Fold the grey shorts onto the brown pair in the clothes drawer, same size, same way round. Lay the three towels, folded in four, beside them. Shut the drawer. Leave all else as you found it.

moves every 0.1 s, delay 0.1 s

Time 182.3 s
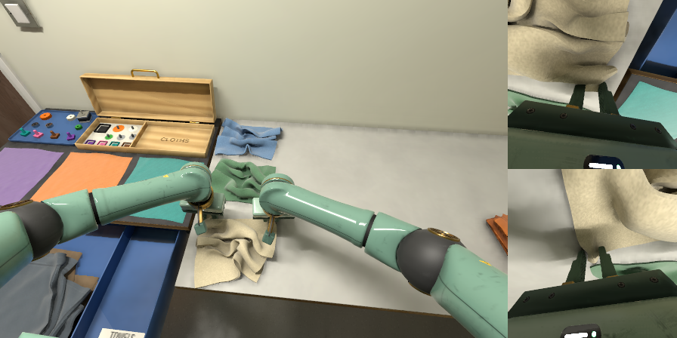C549 R514664342499596526400500499018e568590283 L468664343502599514401500511018e413587293 E507549

hold
R500502500499501499494 L499502499500500500493
hold
R500501500500500500500
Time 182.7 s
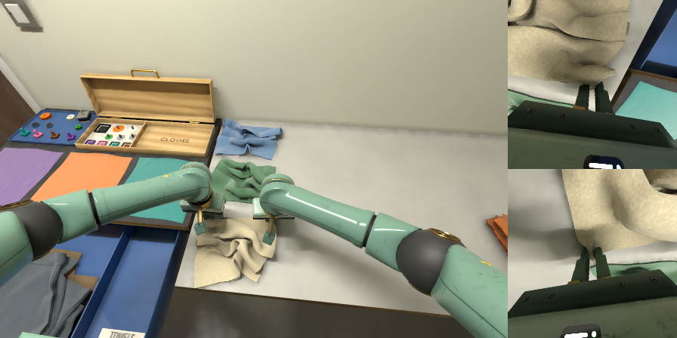C549 R514664342500597526400500499012e567590283 L468664343502599514401501511012e413587293 E507549

hold
hold
R501501500500500500496 L499502500500500501496
hold
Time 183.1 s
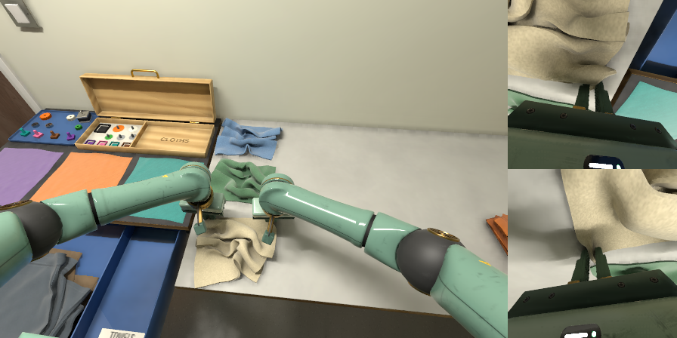C549 R514664342499597526400499499008e568590283 L468664343502599514401501511007e413587293 E507549

R501501500500500499497
L499502499500500500500
R501501500500500500503
hold
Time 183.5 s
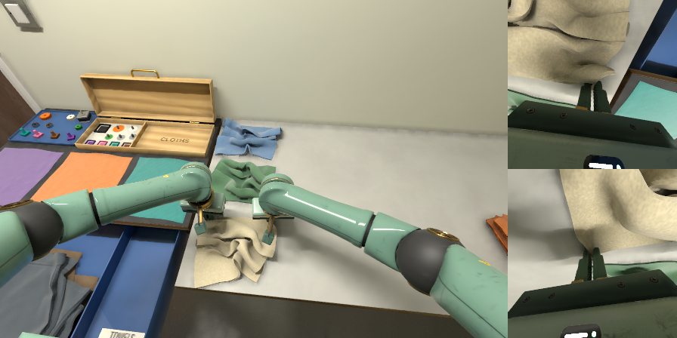C549 R514664342500596526400500499006e568590283 L468664343502599514401500511007e413587293 E507549

hold
R501502500500500499495
hold
R501501500
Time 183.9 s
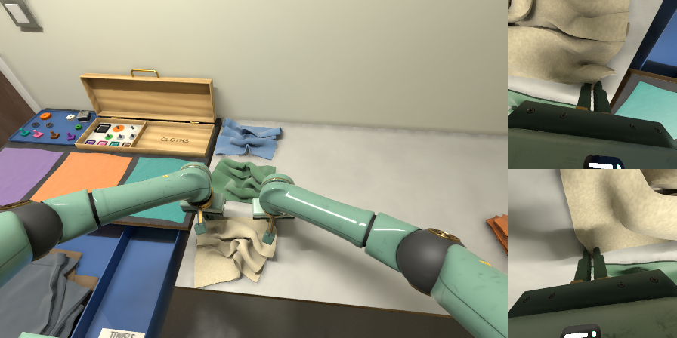C549 R514664342500596526400500499004e568590283 L468664343502599514401500511007e413587293 E507549

hold
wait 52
R502486494499501500500 L499487495
R502470489 L499471491
R503462488499501500500 L501462490
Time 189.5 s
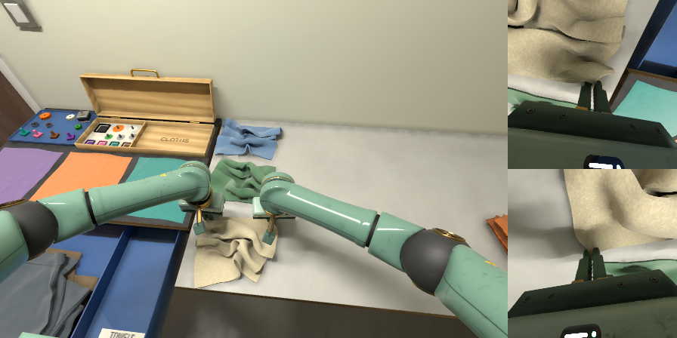C549 R514658339499597526400499500004e572590283 L468658341502599514401500511006e410585293 E507549

R504461488 L502460491
R505460489499502499500 L503460492
R506460490498502499500e515486507 L504460492500500500500
R507460490e515483508 L505460492
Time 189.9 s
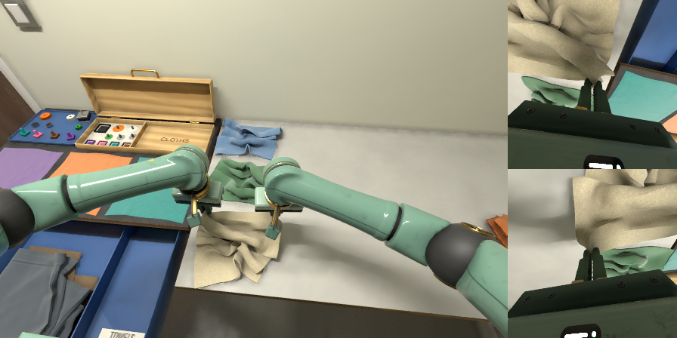C549 R516641334500597525400500501004e579586284 L469641337502599515401500511006e405579295 E507549

R509460491499501500500 L506460493
R510460492499502500500 L508460494
R511461492498502499500 L509461495
R512461493 L510461496
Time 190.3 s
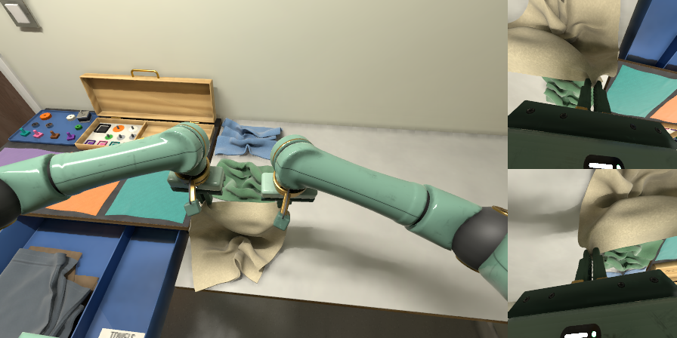C549 R520625331500597523400499503004e586578287 L473624335502599515401501511006e405571299 E507549

R513461494499501499500 L511461496501500500500
R514461495499502500500 L512462496
R515462496 L513463497
R516464496498501499500 L514465498
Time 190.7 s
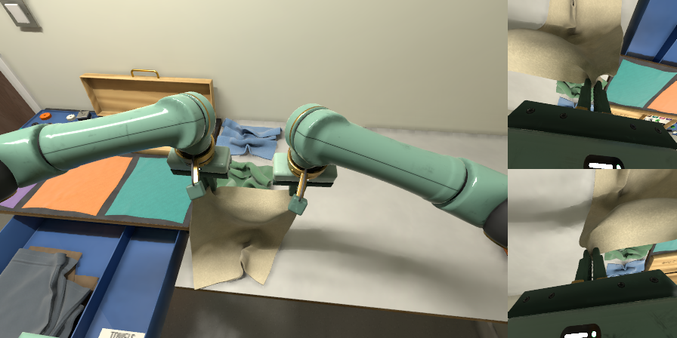C549 R526609329500597523400499505004e592568290 L478608334502599516401501511007e408562305 E507549

R517465497498501499500 L515465498
R518467498499502499500e514476501 L515467498
R519467498499502500500 L517468499
R520469498 L518471501
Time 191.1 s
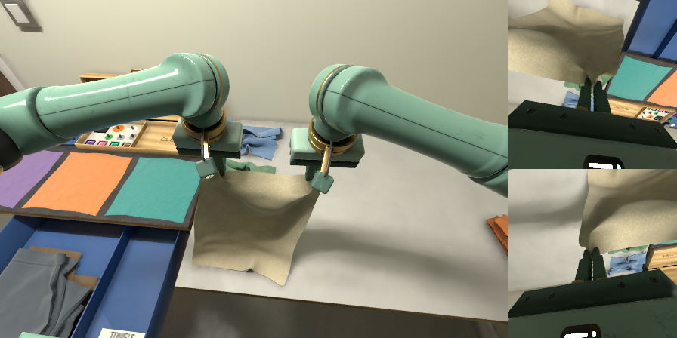C549 R534592328500598521400499507004e599557291 L486592333502599516401501511007e414551310 E507549

R521472500499502499500 L518473501
R521474501 L519474502501500500500
R522475501499501499500 L520475502
R523478502498501499500 L521478503
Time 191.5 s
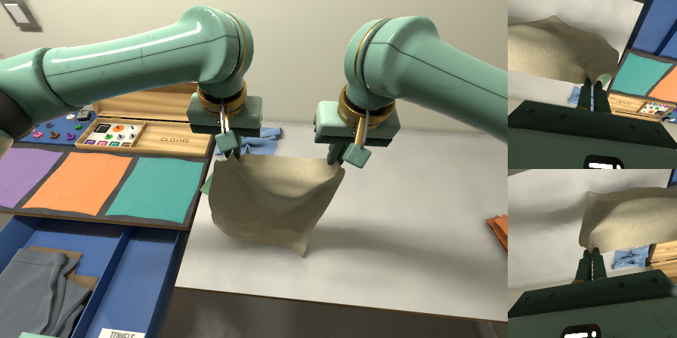C549 R542583328501598520400499508004e605547289 L493582334503599516401501511007e422542313 E507549

R524480503e513488492 L522480504e524487506
R524482503499502500500e513492491 L522483504
R525485504 L523486505
R526488505499502499500 L523489505
